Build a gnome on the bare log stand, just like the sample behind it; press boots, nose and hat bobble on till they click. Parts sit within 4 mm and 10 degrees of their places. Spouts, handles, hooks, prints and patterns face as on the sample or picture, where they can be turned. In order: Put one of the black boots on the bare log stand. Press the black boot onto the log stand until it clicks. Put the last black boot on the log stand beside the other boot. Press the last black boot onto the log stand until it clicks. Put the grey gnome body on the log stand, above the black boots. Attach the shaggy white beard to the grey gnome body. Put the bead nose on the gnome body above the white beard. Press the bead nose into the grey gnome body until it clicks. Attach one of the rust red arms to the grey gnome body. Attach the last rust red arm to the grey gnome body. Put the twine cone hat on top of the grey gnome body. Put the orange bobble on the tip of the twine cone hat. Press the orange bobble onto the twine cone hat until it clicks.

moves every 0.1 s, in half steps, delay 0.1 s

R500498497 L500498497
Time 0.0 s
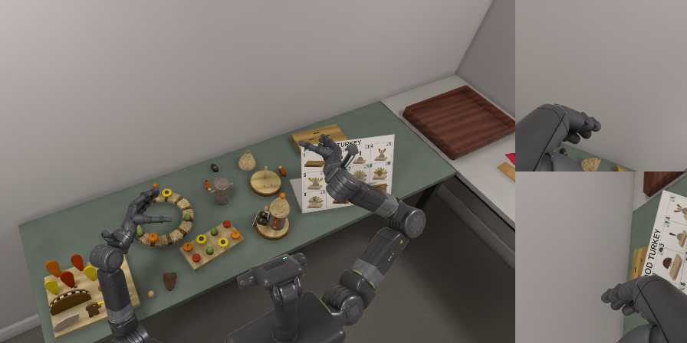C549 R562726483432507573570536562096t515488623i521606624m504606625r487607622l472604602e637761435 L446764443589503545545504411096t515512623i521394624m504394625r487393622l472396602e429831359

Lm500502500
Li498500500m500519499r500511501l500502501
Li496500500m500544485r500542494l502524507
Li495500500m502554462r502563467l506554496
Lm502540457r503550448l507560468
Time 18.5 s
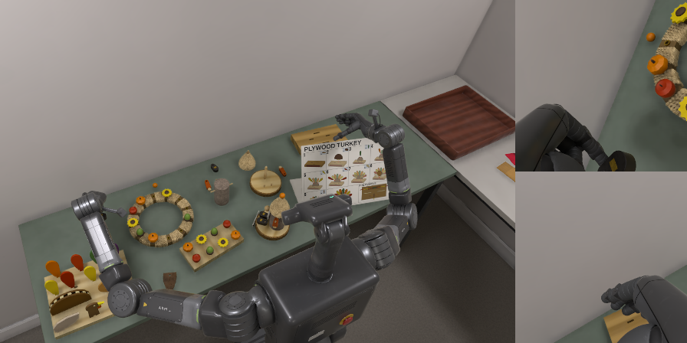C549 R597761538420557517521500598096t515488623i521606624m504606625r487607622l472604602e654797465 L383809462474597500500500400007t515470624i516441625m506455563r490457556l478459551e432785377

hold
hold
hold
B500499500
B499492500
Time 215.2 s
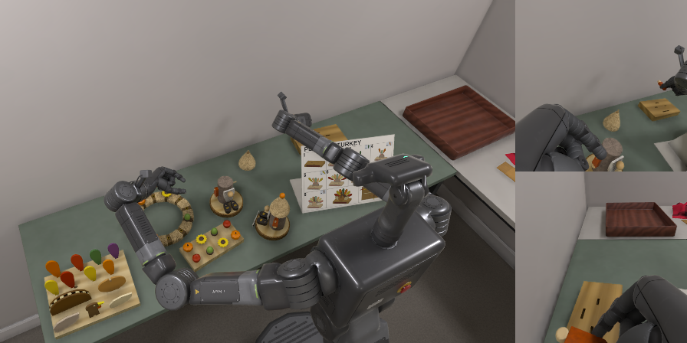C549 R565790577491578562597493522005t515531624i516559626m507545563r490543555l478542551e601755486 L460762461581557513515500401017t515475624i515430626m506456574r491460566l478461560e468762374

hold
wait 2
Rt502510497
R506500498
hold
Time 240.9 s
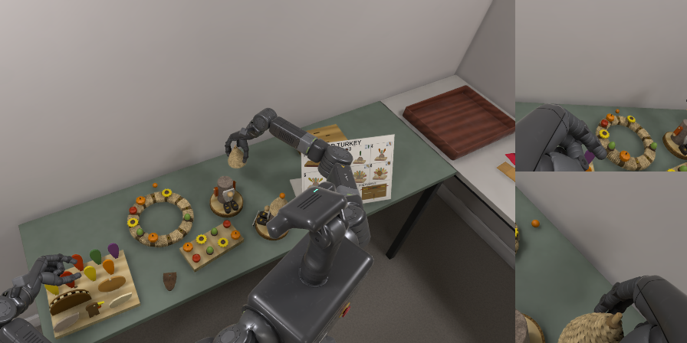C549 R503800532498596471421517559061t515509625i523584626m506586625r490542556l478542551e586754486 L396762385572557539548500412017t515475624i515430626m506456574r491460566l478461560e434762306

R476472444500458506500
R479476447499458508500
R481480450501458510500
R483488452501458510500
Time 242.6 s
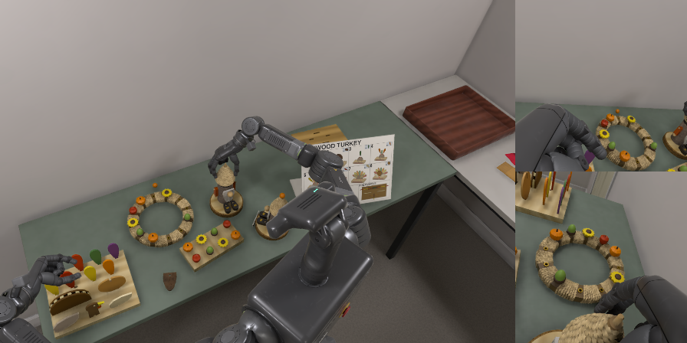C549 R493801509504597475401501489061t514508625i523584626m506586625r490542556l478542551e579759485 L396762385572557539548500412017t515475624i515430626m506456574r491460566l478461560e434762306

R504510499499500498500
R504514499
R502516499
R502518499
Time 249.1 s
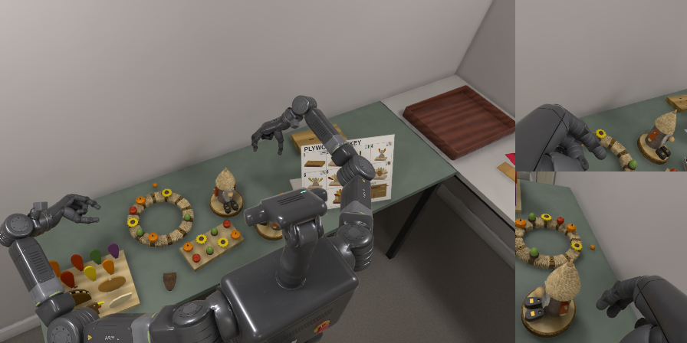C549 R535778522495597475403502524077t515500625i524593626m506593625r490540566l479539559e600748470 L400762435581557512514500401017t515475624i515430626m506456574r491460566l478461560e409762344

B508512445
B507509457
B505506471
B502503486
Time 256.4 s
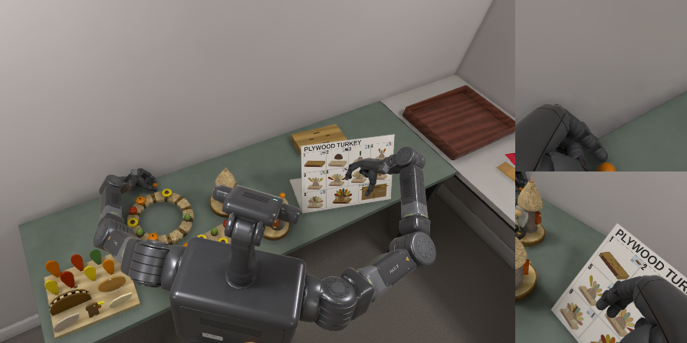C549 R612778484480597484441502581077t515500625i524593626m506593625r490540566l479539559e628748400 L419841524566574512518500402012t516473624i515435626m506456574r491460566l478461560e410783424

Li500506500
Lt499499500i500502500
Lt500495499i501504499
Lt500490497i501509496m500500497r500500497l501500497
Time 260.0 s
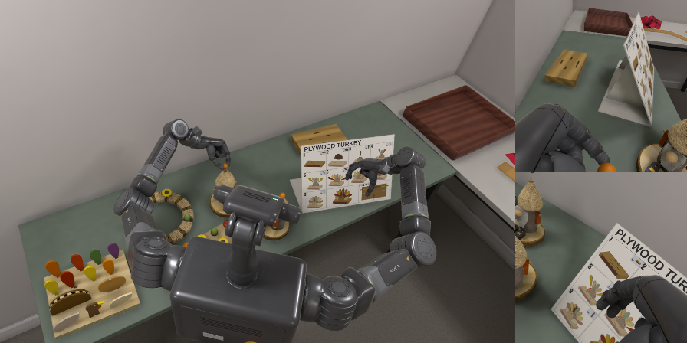C549 R612778484480597484441502581077t515500625i524593626m506593625r490540566l479539559e629748399 L492785506547574452431497428007t516470624i516439626m507455565r490458557l478458552e424768443

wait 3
L497498497
L496498498
hold
hold
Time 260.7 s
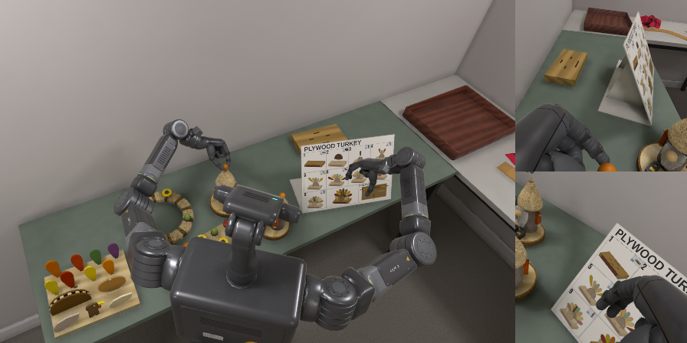C549 R612778484480597484441502581077t515500625i524593626m506593625r490540566l479539559e629748399 L492785506547574452431497428007t516470624i516440626m507455565r490458557l478458552e424768443

hold
L498500501502498499500
L500502506503498497500
L501506510505498496500
L502508512505498496500
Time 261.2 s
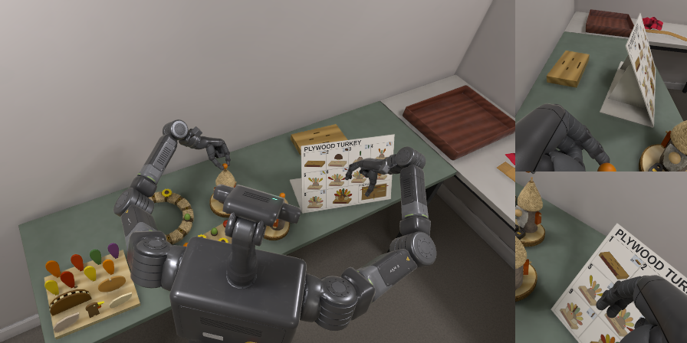C549 R612778484480597484441502581077t515500625i524593626m506593625r490540566l479539559e629748399 L492785507548574453432498427007t516470624i516440626m507455565r490458557l478458552e424769443

L503512510
L501514507503498497500
L500512503
L498510501502498499500
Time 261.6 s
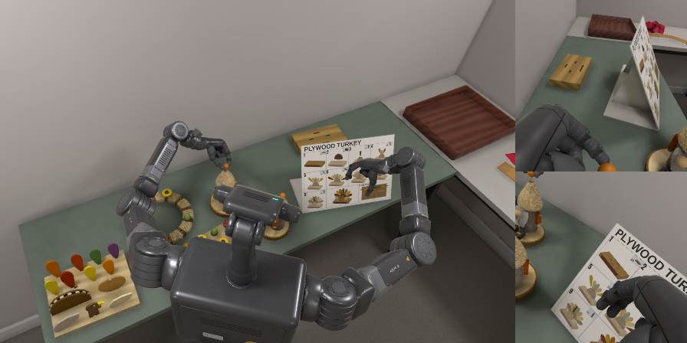C549 R612778484480597484441502581077t515500625i524593626m506593625r490540566l479539559e629748399 L493788510550574455432501426007t516470624i516440626m507455565r490458557l478458552e425770443

L499506498
L499504498
hold
hold
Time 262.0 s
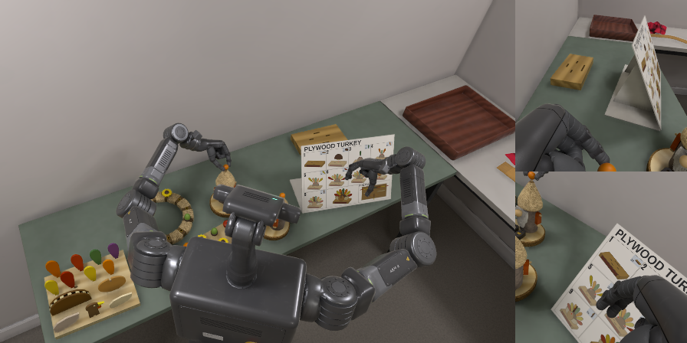C549 R612778484480597484441502581077t515500625i524593626m506593625r490540566l479539559e629748399 L493790510550574456433501426007t516470624i516440626m507455565r490458557l478458552e426770442

hold
L499502496t500495499i501507498l501501501
L499506496t500496499i501505498
Lt500499500i500502500l500499500
Lt500501500i500499500l500499499
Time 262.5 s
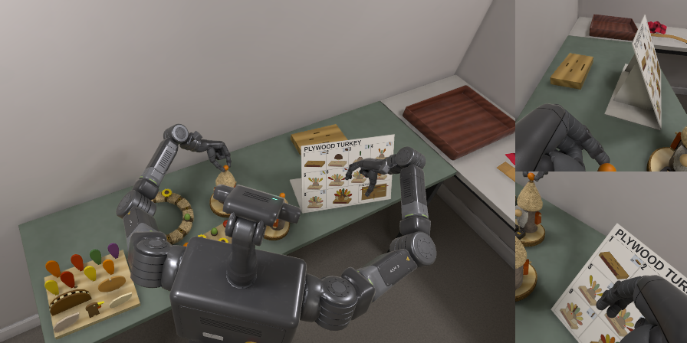C549 R612778484480597484441502581077t515500625i524593626m506593625r490540566l479539559e629748399 L493791510550574456433501426008t516471624i516440625m507455565r490458558l478459553e426771442

Li500498500
Lt500502500i500498500
Lt500502500i499497500
Lt500504500i499494500m500501501r500500501l500501501
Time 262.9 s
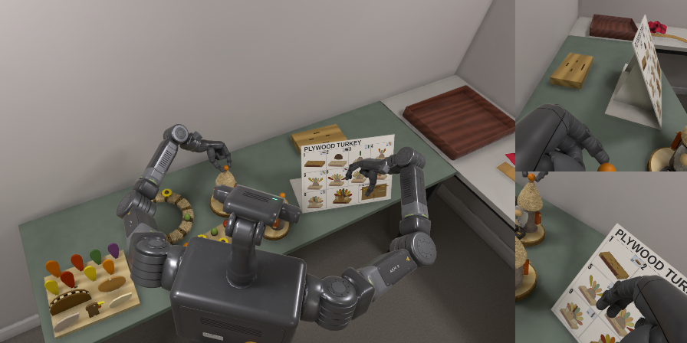C549 R612778484480597484441502581077t515500625i524593626m506593625r490540566l479539559e629748399 L493791510550574456433501426011t516472624i516437626m507455565r490458557l478458552e426771442

Lt500502500m500501505r500500503
Lm500500504r500500504l501502503
Lt499500500m500499504r500502506l501502504
Lm500499503r500502504l501502503
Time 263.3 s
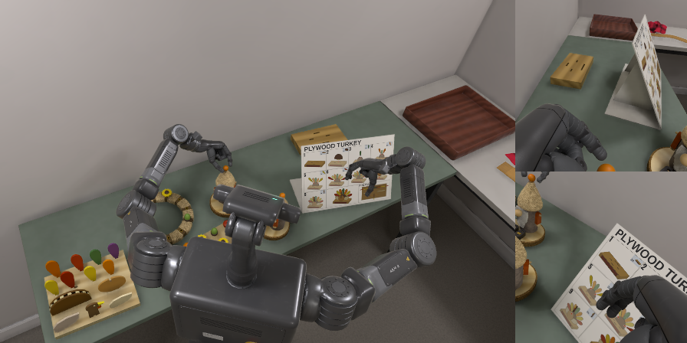C549 R612778484480597484441502581077t515500625i524593626m506593625r490540566l479539559e629748399 L493791510550574456433501426016t516475624i515431626m507456569r490458561l478460554e426771442

Lr500502503l501501503
Lm499500502r500500502l500500502
Lr500500502l500500502
Lm500500502
Ll500500501
L499496498m500500501
L499492498m500501501l500499501
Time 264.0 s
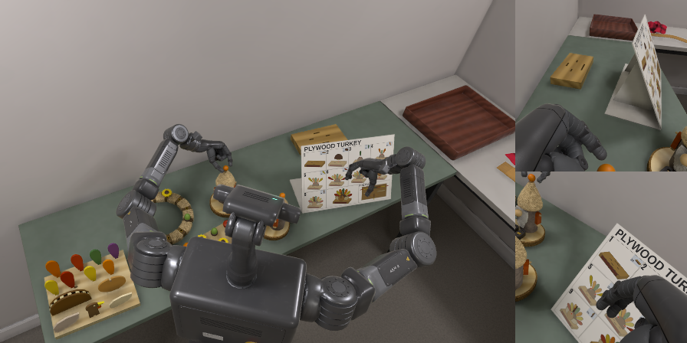C549 R612778484480597484441502581077t515500625i524593626m506593625r490540566l479539559e629748399 L493791510550574456433501426016t515475624i515431626m506455573r490460566l478462559e426771442

L499484498
L499476498503500503500
L500470497508500509500t500495500i500506500
L502470496513502515500
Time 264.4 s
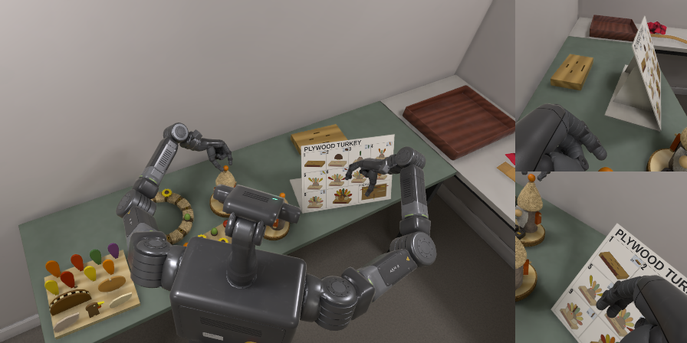C549 R612778484480597484441502581077t515500625i524593626m506593625r490540566l479539559e629748399 L493788510549575457433501426016t515475624i515432626m506456574r490460566l478461560e425769443

L503474495518502521500t500495500i500507500
L503482495524502525500t500496500i501507500
L502490493527502529500t500496500i501507500
L504494492527502532500t500496500i501507500
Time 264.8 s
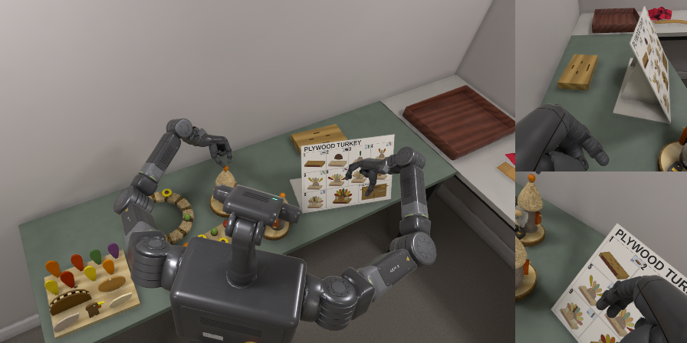C549 R612778484480597484441502581077t515500625i524593626m506593625r490540566l479539559e629748399 L493784510539585465432501427006t515469624i515439626m506456574r490460566l478461560e423767443

L505494493527502532500t500496500i501507500
L505494493529502531500t500495500i501506499
L505496493529502531500t500495500
L505498493526502528500t500495500
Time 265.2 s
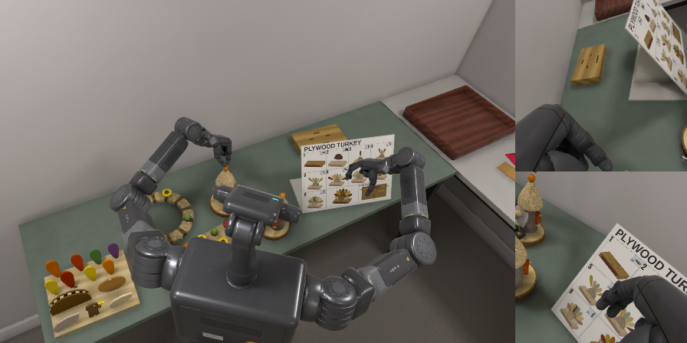C549 R612778484480597484441502581077t515500625i524593626m506593625r490540566l479539559e629748399 L493784509520596482431501428000t515464624i517448626m506456574r490460566l478461560e421765444

L503500495522502526500t500495500
L502504496517502520500t500496499i500504499
L502508496512502514500t502483493i503517493m500500498r500500498l501500498
L500512497t501490496i502511496m500500497r500500497
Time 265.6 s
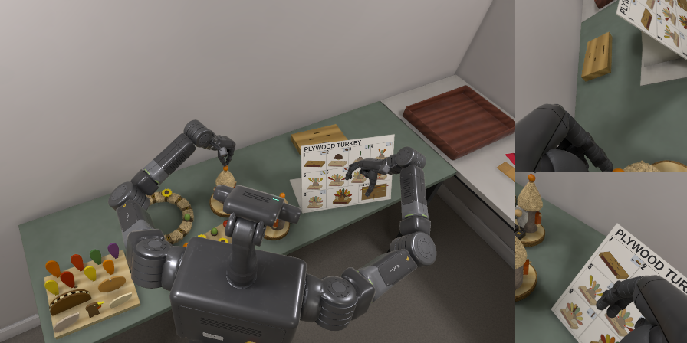C549 R612778484480597484441502581077t515500625i524593626m506593625r490540566l479539559e629748399 L493785509503600497430500429000t515460625i517448626m506456574r490460566l478461560e421763444

L499514496t501496499i501505499m500500497r500500497l501500497
L497512497i501503499m500500497r500500497
L497512497m500500497r500500497l500500498
L499512498t502482492i503518492r500499498l500499498
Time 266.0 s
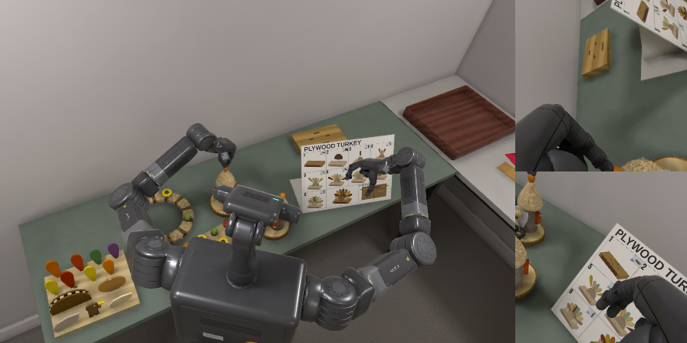C549 R612778484480597484441502581077t515500625i524593626m506593625r490540566l479539559e629748399 L493787509501600500429500429000t515460625i517449625m506456570r490460562l479461556e421764443

L499516498t504469483i506531482m500500498r500499498
L499520498t505463478i508538475m500500497r500499498l500499498
L496522498t505467483i507534480m500500497r500499497l500500498
L496526498t504472487i506529485m500499498l500499498
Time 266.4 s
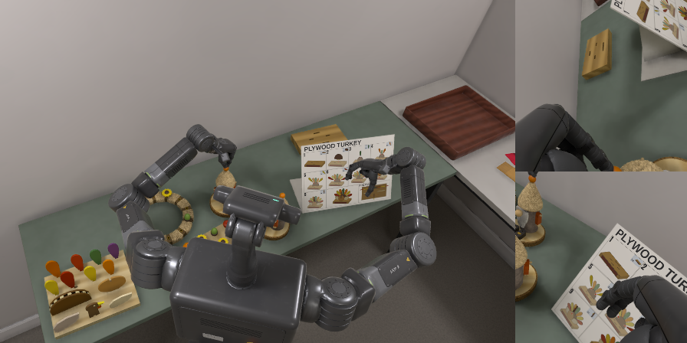C549 R612778484480597484441501581077t515500625i524593626m506593625r490540566l479539559e628748400 L494788509501600500430501429000t514459624i517450625m506456567r490459560l479459554e421765443

L496530498t503477490i504523488
L496532498t503483493i503518492m500500501r499500500
L496534498t502488496i502512495r499500501l500501501
L495536497497500503500t502493498i501507497m500501503r500500503l500501502
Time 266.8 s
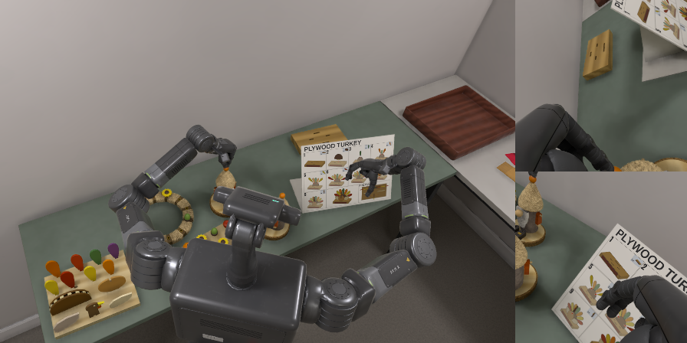C549 R612778483480597484441501581077t515500625i524593626m506593625r490540566l479539559e628748400 L494788509501600501430502429000t514459624i518450625m506456566r490458558l478459552e421765443

Lm500500503l501501503
L495536497m500500503r500500503
Lm500500502l501501502
hold
Lm500500501r500501501
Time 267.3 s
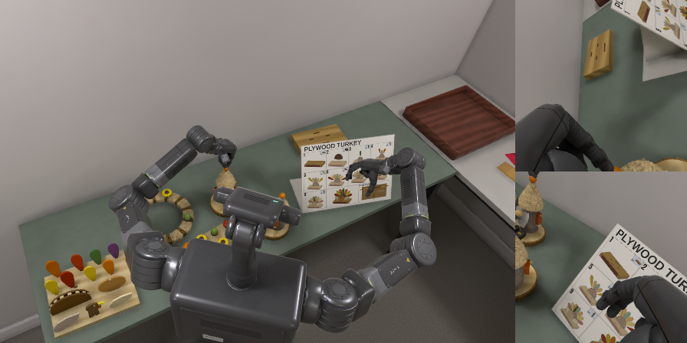C549 R612778483480597484441501581077t515500625i524593626m506593625r490540566l479539559e628748400 L494788509501600502430502429000t514460624i517449625m506456570r490459563l479461556e421765443

hold
L496532498
L496528498
L496518498
L495506497i501507498
L495488497t502498499i500501499m500500501r500500501l500500501
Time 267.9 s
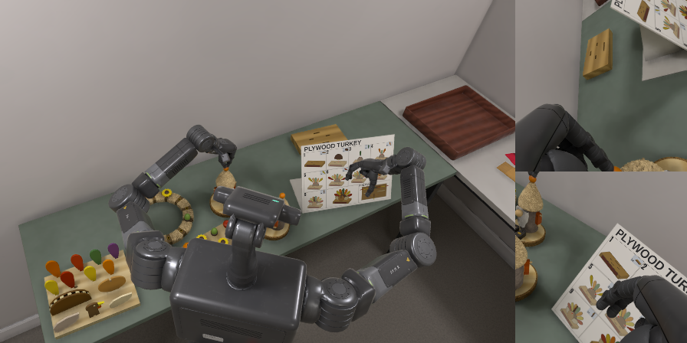C549 R612778484480597484441501581077t515500625i524593626m506593625r490540566l479539559e628748400 L494788509500600501430501429000t514460624i517450625m506456570r490460563l479461557e421765443

L496470498t501508500i498490500m500500503r500500502l500500502
L497456497t500515500i497481501m500500504
L499452496t500514500i498482500r500500502l500500502
L498462494
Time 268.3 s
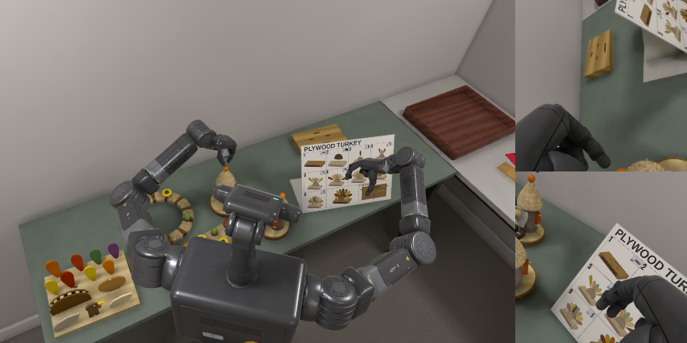C549 R612778484480597484441502581077t515500625i524593626m506593625r490540566l479539559e629748399 L493781509500600500430500429012t515472624i515434626m506456574r490460565l479461559e421762445

L499472496r500500501
L499486498
hold
hold
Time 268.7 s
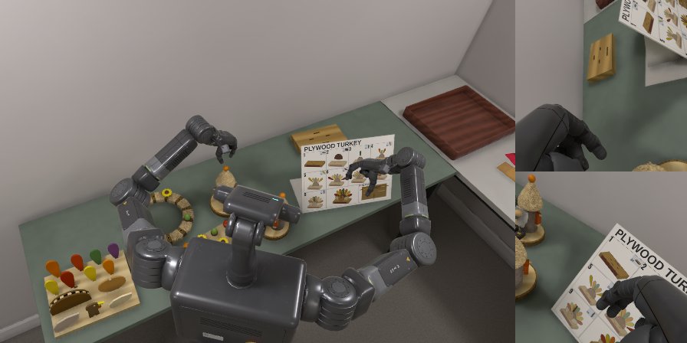C549 R612778484480597484441502581077t515500625i524593626m506593625r490540566l479539559e629748399 L493778509500600500430500429017t515476624i515431626m506456575r490460566l479461559e422760446

hold
hold
L497484497t500505500i500495499
L499468498t500502500i500498499
L499444498t500507500i500493500
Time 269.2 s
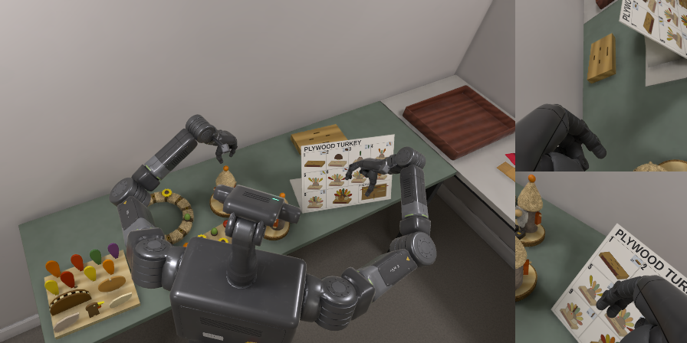C549 R612778484480597484441502581077t515500625i524593626m506593625r490540566l479539559e629748399 L493776509500600500430500429021t515479624i515428625m506456575r490460566l479461559e422759446

L499430498t500511500i500489500e509464516
L499432498t500516500i500485500e507464515
L497450497t500517500i500483500e505470512
L497474497t500518500i500483500
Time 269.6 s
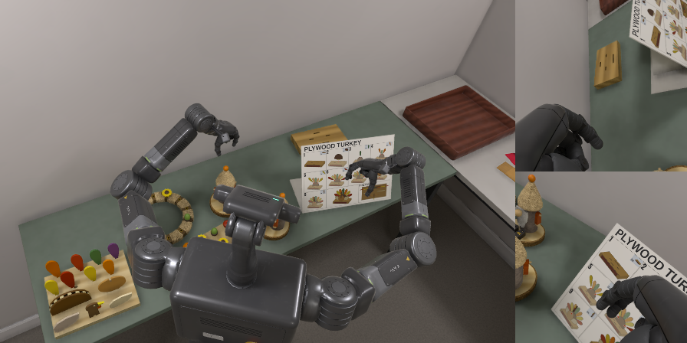C549 R612778484480597484441502581077t515500625i524593626m506593625r490540566l479539559e629748399 L493765509500600500430500429041t515491624i515415625m506456575r490460566l479461559e423754448

Lt500517499i500484499
Lt500512498i500489498
hold
hold
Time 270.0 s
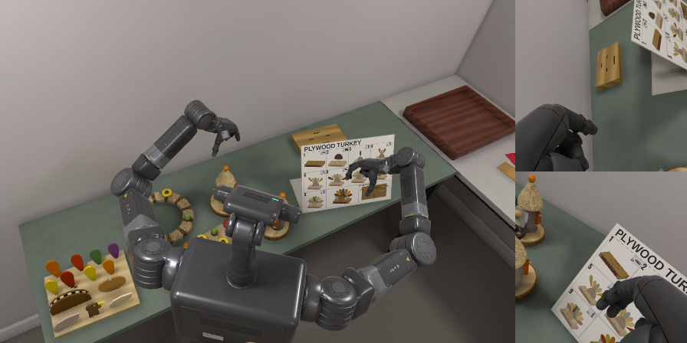C549 R612778484480597484441502581077t515500625i524593626m506593625r490540566l479539559e629748399 L493763509500600500430500429069t514511623i515397624m506456575r490460566l479461559e423752449

hold
hold
hold
hold
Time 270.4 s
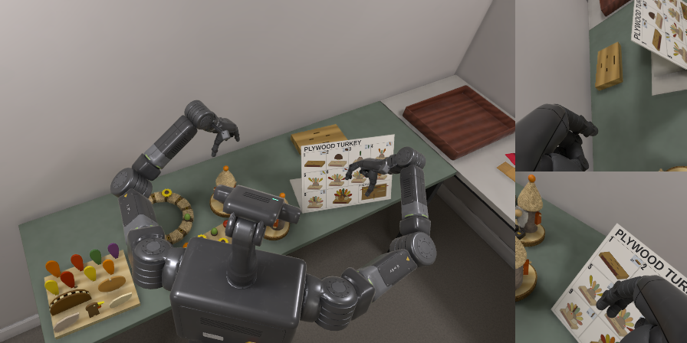C549 R612778484480597484441502581077t515500625i524593626m506593625r490540566l479539559e629748399 L493763509500600500430500429070t514512622i515397625m506456575r490460566l479461559e423752449

hold
hold
hold
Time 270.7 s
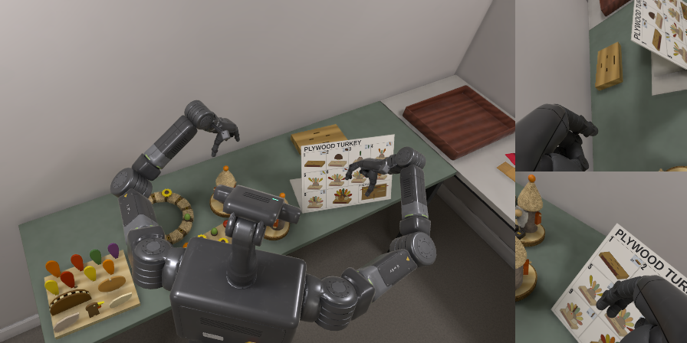C549 R612778484480597484441502581077t515500625i524593626m506593625r490540566l479539559e629748399 L493763509500600500430500429070t514512622i515397625m506456575r490460566l479461559e423752449

hold
hold
hold
hold
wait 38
done
